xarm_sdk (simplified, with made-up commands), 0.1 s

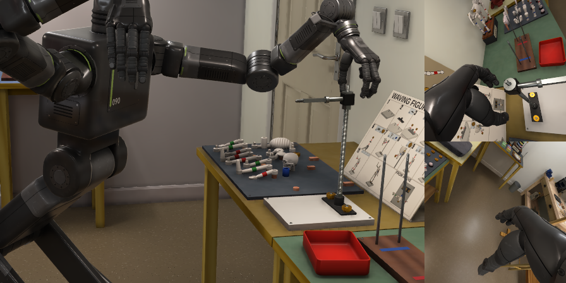R 407 -459 428, 0 1 -100, 50 -86 0, 96, tips 15 -12 123, 21 106 124, 4 106 125, -13 107 122, -28 104 102. L 638 226 312, -2 -6 -100, -88 48 -1, 61, tips 15 -7 124, 24 -81 125, 6 -85 125, -10 -40 66, -21 -39 60. Base. Camera 1025 -1500 617, -40 88 -25, 91 42 3
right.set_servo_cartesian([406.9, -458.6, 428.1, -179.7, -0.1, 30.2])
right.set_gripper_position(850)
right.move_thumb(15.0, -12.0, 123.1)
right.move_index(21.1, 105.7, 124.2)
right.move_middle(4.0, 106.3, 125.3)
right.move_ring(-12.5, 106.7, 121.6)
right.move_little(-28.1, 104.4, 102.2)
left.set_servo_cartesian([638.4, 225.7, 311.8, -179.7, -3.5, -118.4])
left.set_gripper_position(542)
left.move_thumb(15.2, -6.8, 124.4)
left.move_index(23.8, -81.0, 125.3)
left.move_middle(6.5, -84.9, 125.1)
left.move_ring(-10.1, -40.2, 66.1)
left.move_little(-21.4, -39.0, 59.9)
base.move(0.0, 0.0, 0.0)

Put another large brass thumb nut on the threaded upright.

right.set_servo_cartesian([407.1, -458.0, 428.3, -179.9, -0.1, 30.2])
left.set_servo_cartesian([622.0, 270.4, 277.7, -179.6, -2.8, -110.4])
left.set_gripper_position(353)
left.move_thumb(15.2, -18.8, 124.4)
left.move_index(23.8, -71.0, 125.3)
left.move_middle(6.5, -72.9, 125.1)
left.move_ring(-10.1, -40.3, 65.8)
left.move_little(-20.8, -39.5, 59.3)
